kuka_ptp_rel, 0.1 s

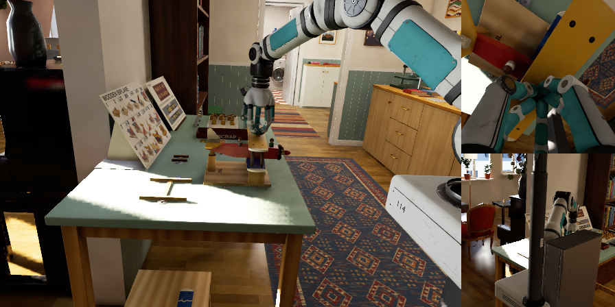R joints 63 49 64 0 67 141, 368 -609 167, 0 -1 -100, -91 41 0, 14, tips 0 -14 143, 14 -7 144, 14 8 143, -3 15 143, -17 5 143. Torso joints 709. Base. Camera 485 437 455, -3 -94 -34, -100 1 4

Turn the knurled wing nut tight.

PTP_REL {A1 0.02, A2 -0.08, A3 0.24, A4 0.00, A5 -0.18, A6 -0.02}
GRIP(44.5)
SET_thumb({thumb_x 0.0, thumb_y -2.9, thumb_z 0.5})
SET_index({index_x 2.2, index_y 0.5, index_z -0.1})
SET_middle({middle_x -1.2, middle_y 3.4, middle_z 0.0})
SET_ring({ring_x -3.3, ring_y 0.2, ring_z -0.2})
SET_little({little_x -2.4, little_y -1.2, little_z -0.1})
